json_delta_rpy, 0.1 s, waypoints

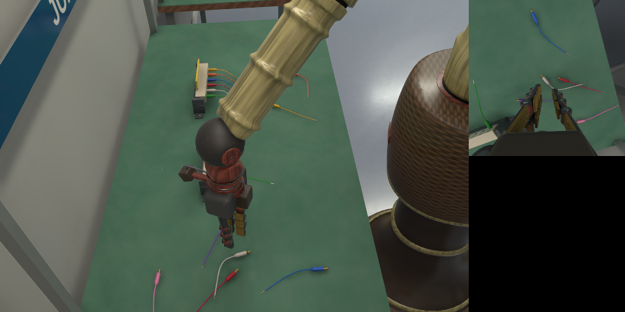R 524 459 85, 0 -1 -100, 12 99 -1, 24. Base. Camera 336 948 879, 22 -65 -73, -97 -25 -7

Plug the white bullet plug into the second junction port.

{"arm": {"position": {"x": -1.5, "y": 5.8, "z": -24.0}, "rotation": {"roll": 0.1, "pitch": 0.2, "yaw": 31.1}}, "base": {"forward": -0.3, "left": 1.0, "turn_left": 0.0}}
